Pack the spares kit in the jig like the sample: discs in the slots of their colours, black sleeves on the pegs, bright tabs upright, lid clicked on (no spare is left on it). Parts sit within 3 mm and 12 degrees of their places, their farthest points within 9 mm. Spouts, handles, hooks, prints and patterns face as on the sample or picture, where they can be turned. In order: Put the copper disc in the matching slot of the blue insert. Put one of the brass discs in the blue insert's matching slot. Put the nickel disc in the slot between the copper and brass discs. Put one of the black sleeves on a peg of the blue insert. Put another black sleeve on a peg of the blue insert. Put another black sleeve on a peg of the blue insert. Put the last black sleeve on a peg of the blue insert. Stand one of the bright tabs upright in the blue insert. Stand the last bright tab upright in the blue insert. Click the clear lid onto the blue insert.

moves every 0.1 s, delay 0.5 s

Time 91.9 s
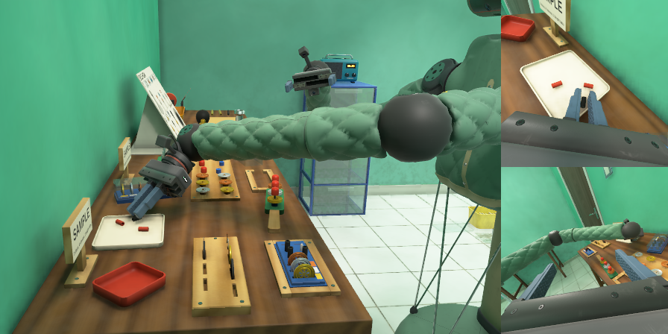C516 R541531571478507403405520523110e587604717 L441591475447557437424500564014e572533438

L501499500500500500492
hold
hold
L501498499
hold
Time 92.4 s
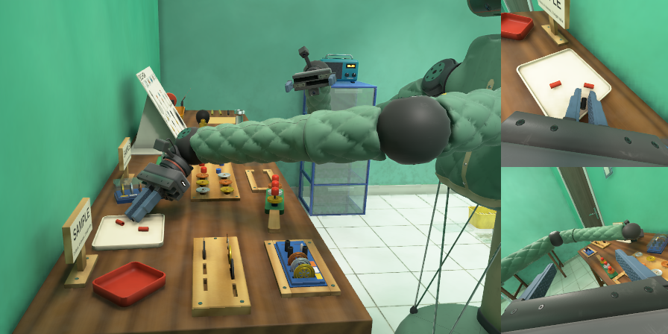C516 R541531571478507403405520523110e587604717 L441593475447557437424500564014e572534439

L502497497500500500497
L505496495
L508497492
L508499492
L505500494
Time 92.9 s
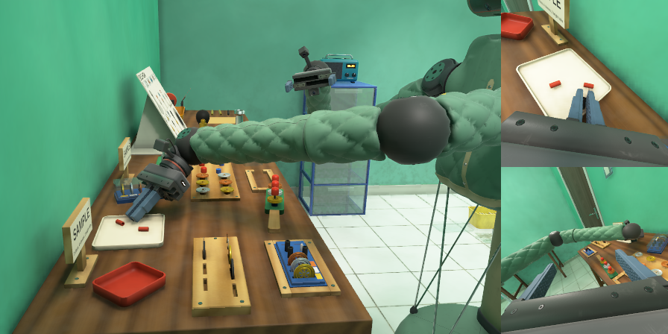C516 R541531571478507403405520523110e587604717 L441593475447557437424500564008e572534439

L503500497
hold
hold
hold
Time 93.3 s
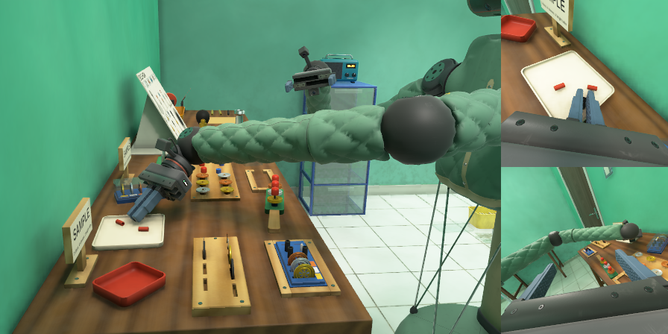C516 R541531571478507403405520523110e587604717 L442592473447557437424500564008e573534437

L501499499500500500507
hold
hold
L501498500
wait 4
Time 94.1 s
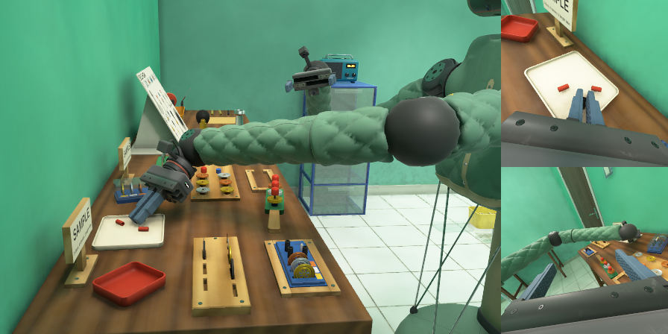C516 R541531571478507403405520523110e587604717 L443593472447557437424500564008e574534435

L502499500
L503499501
L504499503
L505498505
L506498505
L505499504501500501500
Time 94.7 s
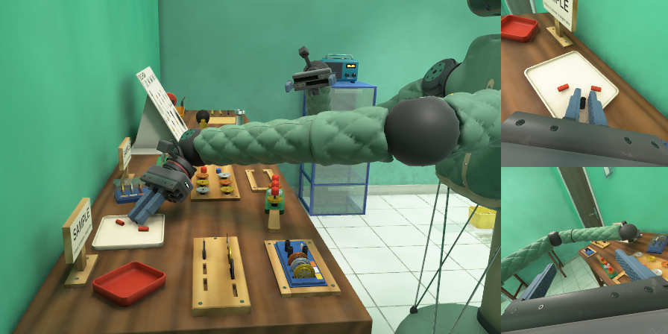C516 R541531571478507403405520523110e587604717 L443593472447557437424500564015e574534435

L503499502
L502499501
hold
hold
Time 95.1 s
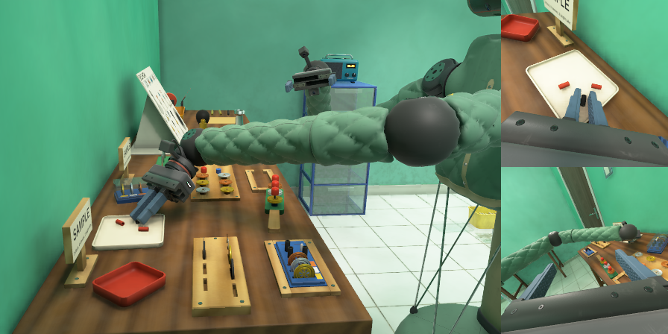C516 R541531571478507403405520523110e587604717 L444593473447557437424500564015e574534435

hold
L501498499500500500485
hold
hold
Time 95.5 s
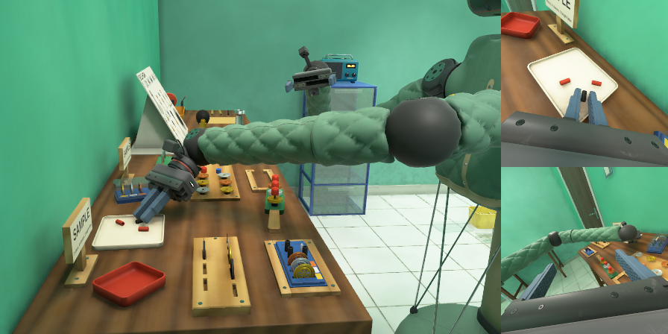C516 R541531571478507403405520523110e587604717 L445593474447557438424499564015e575534435

hold
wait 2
L501496499
L501492499
Re499502497 L505484498499502498500e499492501
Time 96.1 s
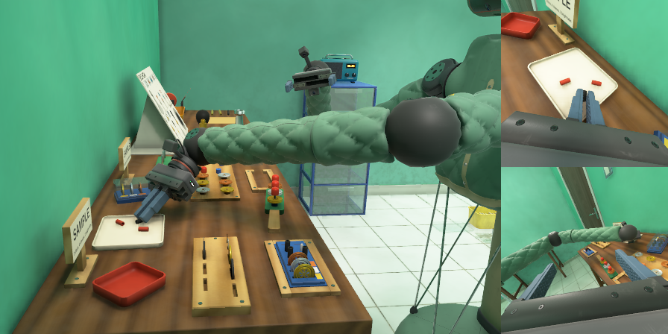C516 R541531571478507403405520523110e587604717 L445593474447557438424499564008e575534435

L512476496498506493500
L520474492497511488500
L529484487495517482500
L535493485494521478500
L537497485494522477500
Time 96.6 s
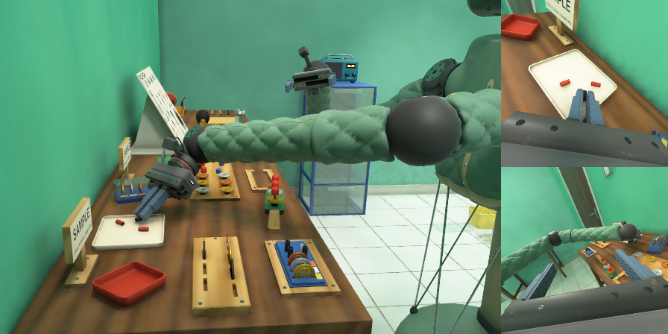C516 R541531571478507403405520523110e587604717 L445591474447558438424500565008e575534435

L536496486494521477500
L537496486494522476500e521485481
L537496486494522476500e519485484
L536496486494521477500
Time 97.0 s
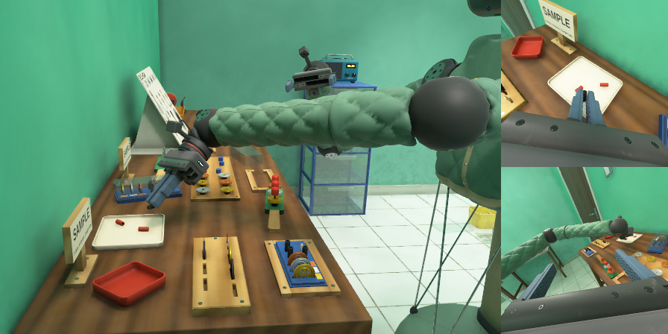C516 R541531571478507403405520523110e587604717 L454583471448564444439518577008e581526427

L537497485493521477500
L536496486494521477500
L537496486494522477500
L536495486494522477500
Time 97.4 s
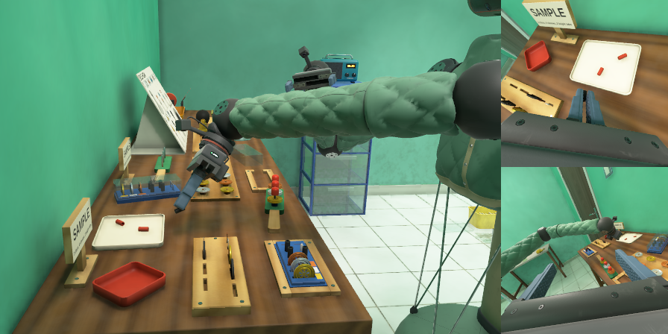C516 R541531571478507403405520523110e587604717 L469582465454575452475540588008e592519416

L537496486493522476500
L536495486493521477500e511488495
L536496486493521477500
L536495486494522477500
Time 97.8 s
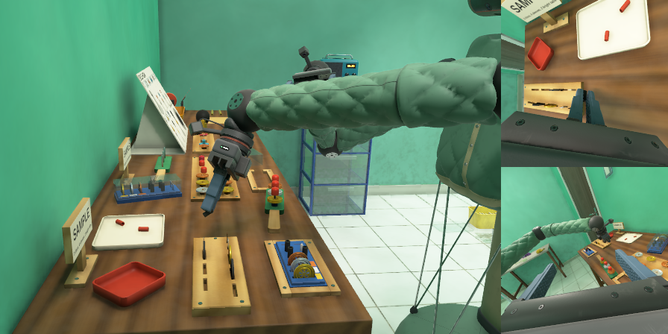C516 R541531571478507403405520523110e587604717 L484581459466584457517550585008e601513409

L537496486493522476500
L536496486493521477500
L537496486493522476500
L537495487494522476500
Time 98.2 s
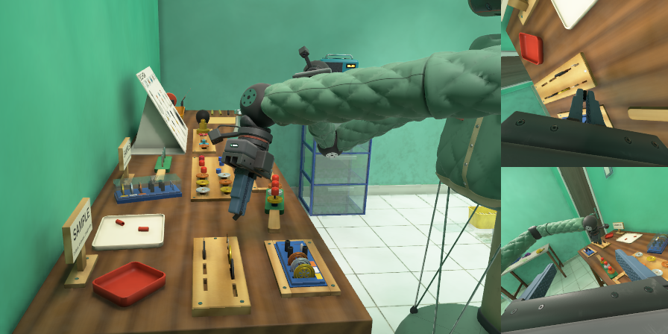C516 R541531571478507403405520523110e587604717 L498580453481588457557546568008e609509404

L533501488494519479500
L528510489495517482500e502499499
L520516492496512487500
L511514497
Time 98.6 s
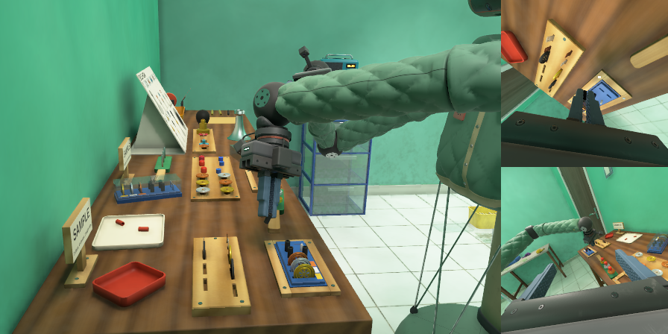C516 R541531571478507403405520523110e587604717 L513579446495587451587527541008e615505401

L503508500
L501503501500500500500
hold
L501498500
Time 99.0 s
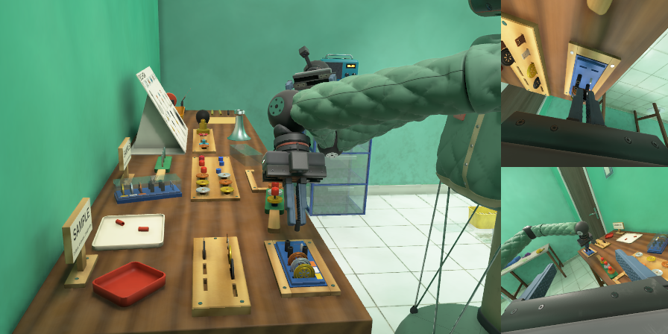C516 R541531571478507403405519523110e587604717 L525582441506583444599503514008e620504398

hold
hold
hold
L500498502
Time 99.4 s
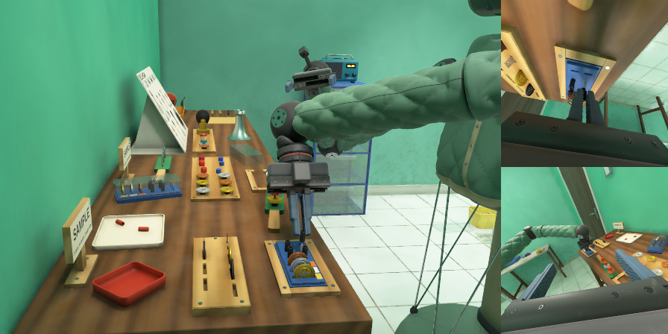C516 R541531570478507403405520523110e587604717 L527585441507582443599500512008e620505398

hold
hold
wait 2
L501499501
L501500501
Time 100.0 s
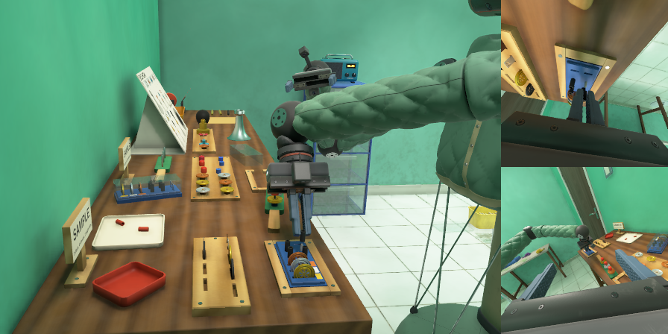C516 R541531570478507403405520523110e587604717 L527585441507582443599500512008e620505398

L501502501
L501504500
L501505500
L501505500
L501504501
L500505501
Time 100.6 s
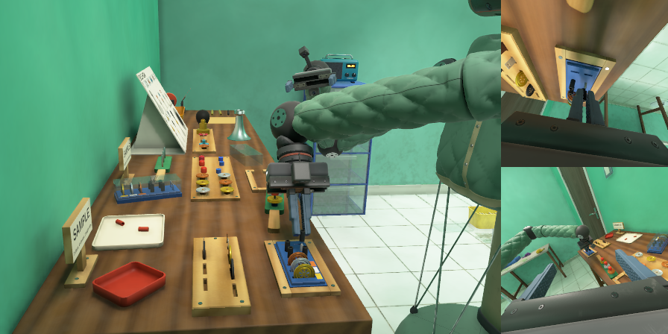C516 R541531571478507403405520523110e587604717 L527585441507582443599500512008e619505398

L500504501
L501503500
L501501500
hold
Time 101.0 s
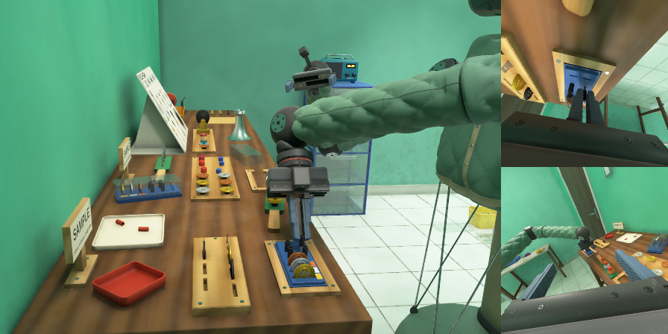C516 R541531571478507403405520523110e587604717 L527588441507582443599500512008e619506398

hold
L501499500500499500510
hold
L501499500500500500500
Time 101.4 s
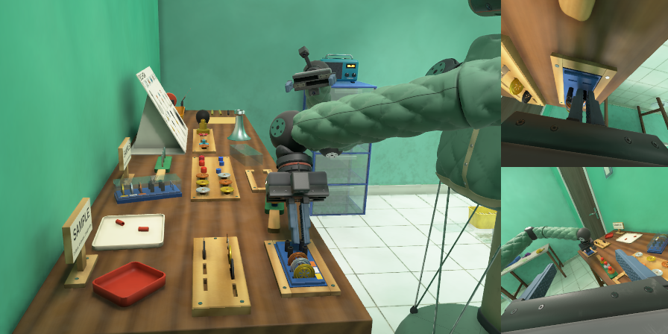C516 R541531571478507403405520523110e587604717 L527590441507582443599500512008e618507398

hold
L501498501
L501495502
L500491504
L498484508
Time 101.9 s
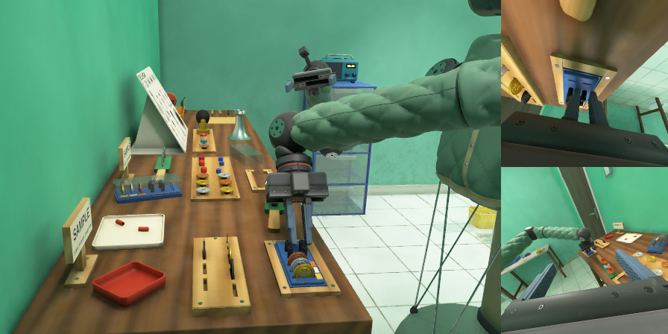C516 R541531571478507403405520523110e587604717 L527590441507582443599500513018e618507398

L494477511501500500500
L481477510504500500500e485492511
L464482506508500501500e479496514
L452490502511500502500e475503515
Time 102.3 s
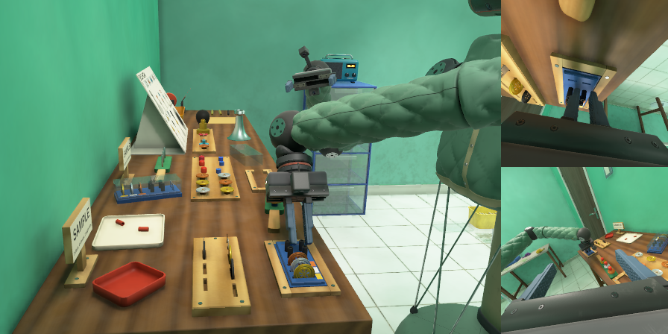C516 R541531570478507403405520523110e587604717 L527589442507582443599500512018e618507398

L449495500513500502500e474507515
L451501497512500502500e473510516
L456507495511500502500e474514515
L469515493508500502500e480516511
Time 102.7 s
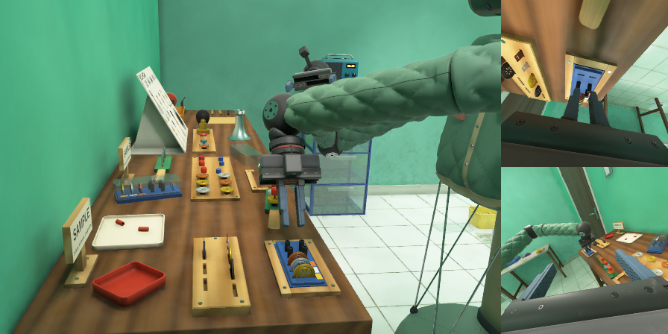C516 R542531571478507403405519523110e587604717 L521582445507584446599500512018e616504400

L484521491
L495520492
L500514494501500500500
L501505497
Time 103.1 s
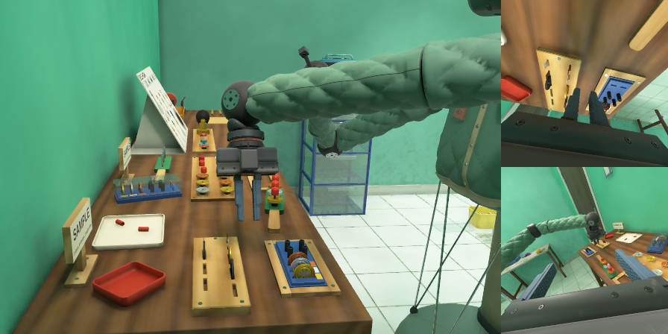C516 R541531571478507403405520523110e587604717 L500581445506592461599499513018e608505406

hold
hold
L501499501500500501482
hold
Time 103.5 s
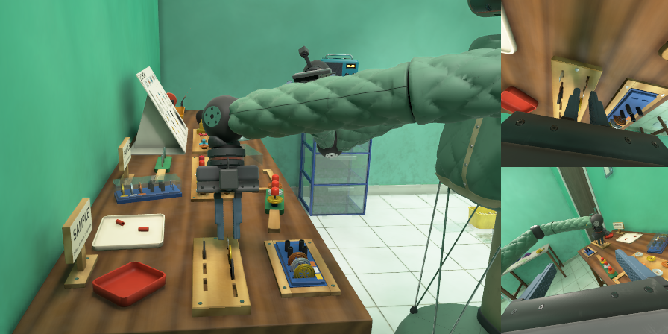C516 R541531570478507403405520523110e587604717 L494589442505594466599499513018e604510408

hold
hold
hold
L501495500
L501491500
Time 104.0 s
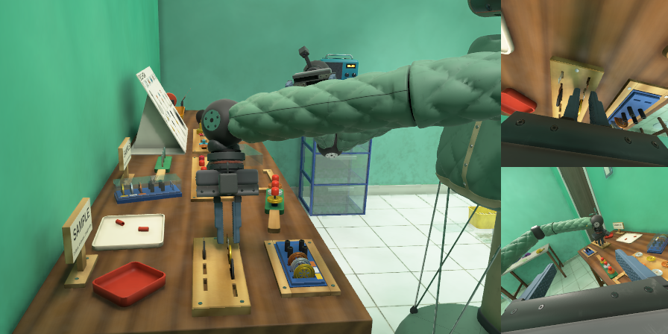C516 R541531571478507403405520523110e587604717 L494590442505594467599500513018e604511407

L504483501500505500500
L507475501500511500500
L512476502500519500500
L516484503500525500500
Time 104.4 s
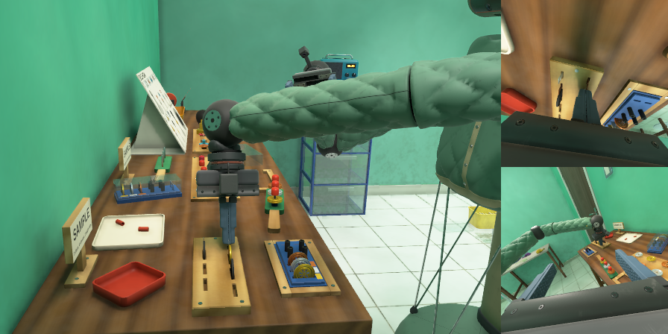C516 R541531571478507403405520523110e587604717 L494590442504594467599500513000e604511407

L518493503500529500500e520499487
L518495503500530500500
L518497503500530500500
L518498504500530500500
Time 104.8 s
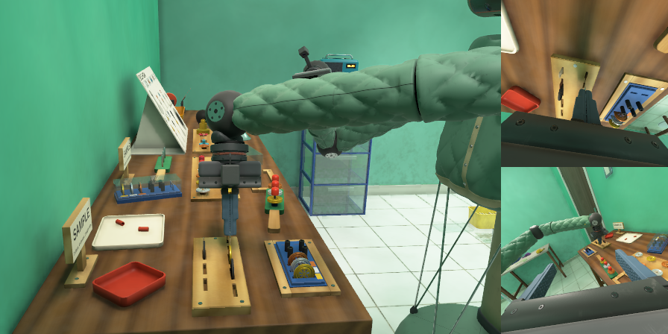C516 R541531571478507403405520523110e587604717 L495585442502594467600500506000e606509406

L518497504500530500500
L518497504500531500500
L518497503500530500500e526505487
L518497503501530500500e524505489
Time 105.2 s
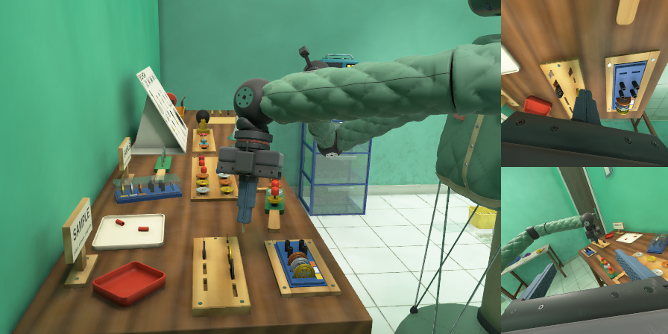C516 R541531571478507403405519523110e587604717 L501580443489594468595500468000e617507399

L519497504501531500500e525507489
L518499504500530500500e523509490
L517505504500528500500e519510492
L515512504500525500500
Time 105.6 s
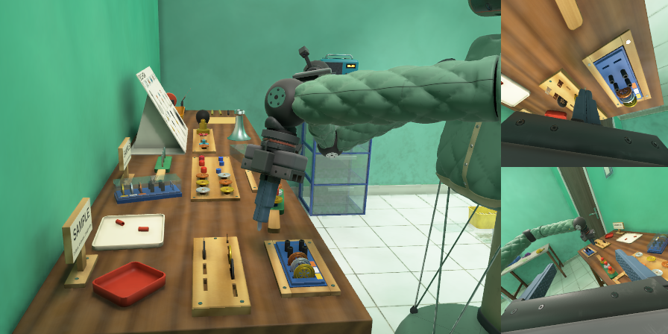C516 R541531570478507403405519523110e587604717 L509580444477594476572500431000e629510392

L510515503500517500500
L505512502
L501506501
L500501501500500500500
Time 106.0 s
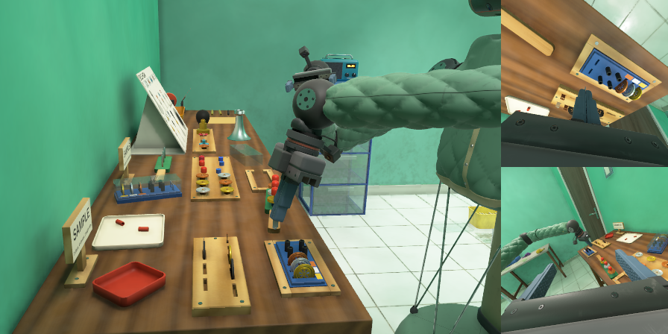C516 R541531570478507403405519523110e587604717 L516580445469594488536500407000e641512387

hold
hold
hold
L501499500
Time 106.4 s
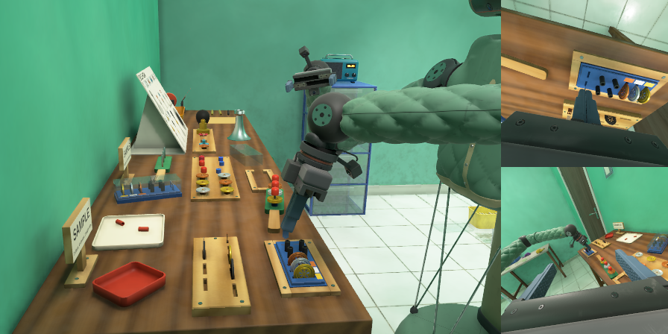C516 R541531570478507403405519523110e587604717 L520585446467594496512500401000e646516384

L500501500
L500503501
L500504501500499500500
L501504501
L501504501
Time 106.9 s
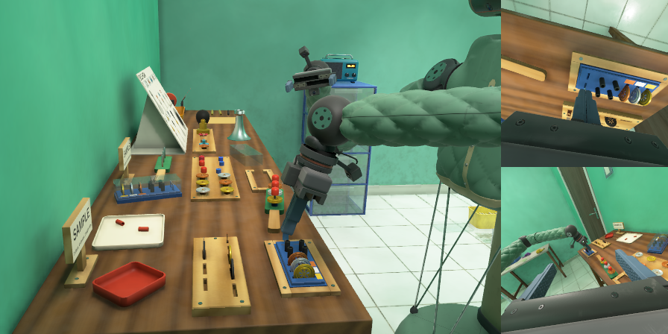C516 R541531570478507403405519523110e587604717 L520586446467594497512501401000e646516384

L501504501
L501503501
L501502501
hold
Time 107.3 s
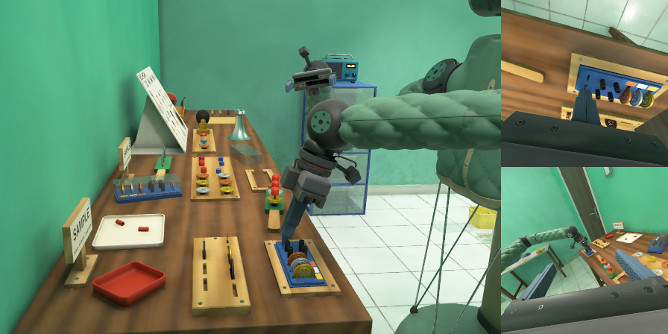C516 R541531570478507403405520523110e587604717 L520588446467594496513501401000e646517384

hold
hold
hold
L501498501499500500513
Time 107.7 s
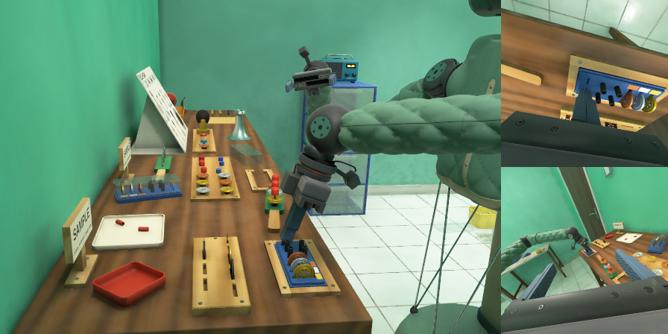C516 R541531570478507403405520523110e587604717 L520590446467594496513501401000e646517384

hold
hold
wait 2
L502494501
L503488501500499500500
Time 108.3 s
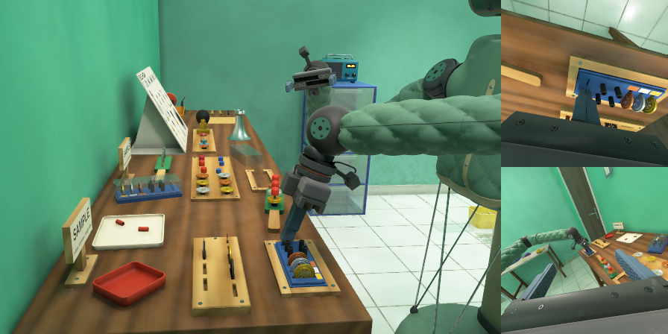C516 R541531570478507403405519523110e587604717 L520590446467594496513500401001e645517384

L501477502500495500500
L497471503500489500500e489487505
L488476504500480500500e475485510
L478487504500472500500e462486515
L472496504500469500500e454489519
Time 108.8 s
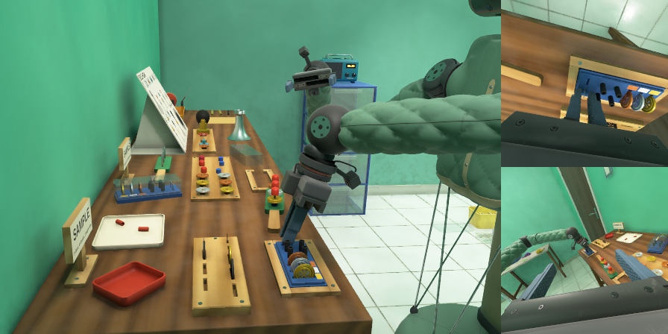C516 R541531570478507403405520523110e587604717 L520589446467594496513500401013e646517384

L471498504499468500500e451491522
L472497503499467500500e453490523
L472497504500467500500
L472496503500467500500
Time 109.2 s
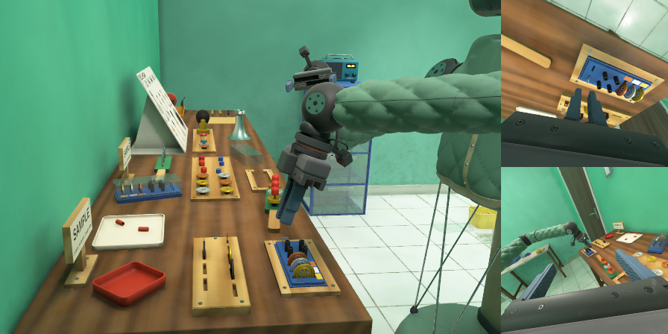C516 R542531570478507403405519523110e587604717 L517580447468594489533500405013e643513386

L472498503499468500500
L471497503499468500500
L472499503500468500500
L471501502500467501500e457502532
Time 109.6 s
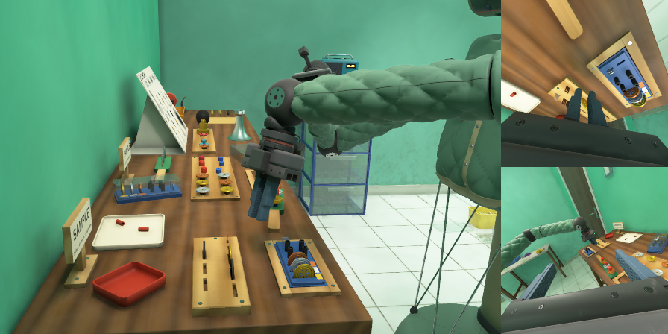C516 R541531570478507403405520523110e587604717 L505580448477594476572500430013e626508394

L473507500499469501500
L481516496499476500500
L489524492500485500500
L496521492500492501500
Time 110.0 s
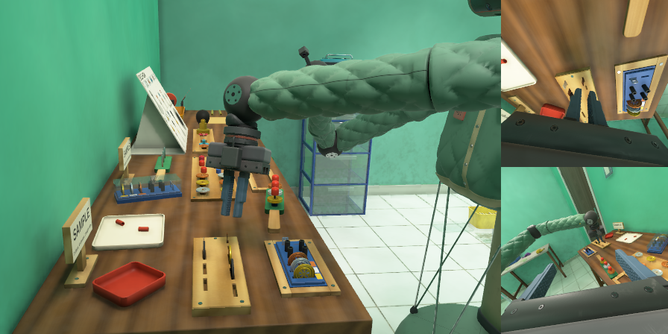C516 R541531570478507403405520523110e587604717 L493580449491594468595499469013e609506404

L500513494
hold
L501500500
hold
